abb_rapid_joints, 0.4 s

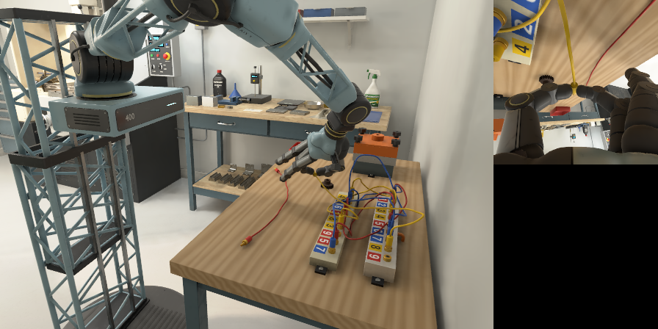R joints 32 71 59 102 142 -51 17, 627 208 968, -32 40 -86, -91 -39 15, 5, tips 0 -18 158, 30 95 176, 0 11 160, -30 108 170. Torso joints 670. Base. Camera 752 -766 1350, -31 88 -35, 94 33 0
MoveAbsJ [32.0,71.4,58.9,102.1,142.1,-51.0,16.6], vmax, fine, tool0;
g_MoveTo 5.3;
Set_thumb [0.0,-17.9,157.6];
Set_index [30.3,95.5,175.8];
Set_middle [0.0,10.7,160.2];
Set_ring [-30.3,107.7,170.5];
Set_torso [670.4];
Set_base [0.0,0.0,0.0];

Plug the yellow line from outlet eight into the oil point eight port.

MoveAbsJ [27.2,60.6,55.9,104.6,137.8,-52.4,24.4], vmax, fine, tool0;
g_MoveTo 0.0;
Set_thumb [0.0,-8.9,152.6];
Set_index [30.3,94.5,175.8];
Set_middle [0.0,-2.4,152.6];
Set_ring [-30.3,108.4,170.2];
